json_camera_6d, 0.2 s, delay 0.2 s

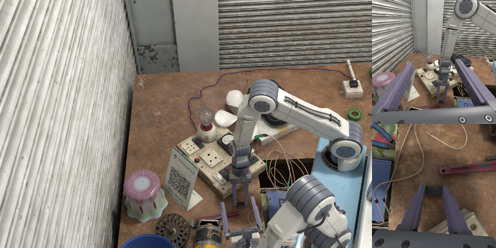R 216 310 1856, 6 91 41, -100 4 5, 32. L 157 241 1415, -9 -70 71, 98 -20 -7, 80. Camera 1635, -7 -66 -75
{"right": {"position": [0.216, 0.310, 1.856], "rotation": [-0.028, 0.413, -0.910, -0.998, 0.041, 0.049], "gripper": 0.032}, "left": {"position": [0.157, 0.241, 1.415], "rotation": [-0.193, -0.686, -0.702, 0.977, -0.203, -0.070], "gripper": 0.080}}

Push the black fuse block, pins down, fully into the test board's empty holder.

{"right": {"position": [0.214, 0.302, 1.848], "rotation": [-0.043, 0.414, -0.909, -0.998, 0.028, 0.060], "gripper": 0.000}, "left": {"position": [0.157, 0.241, 1.414], "rotation": [-0.193, -0.686, -0.702, 0.977, -0.203, -0.070], "gripper": 0.080}}
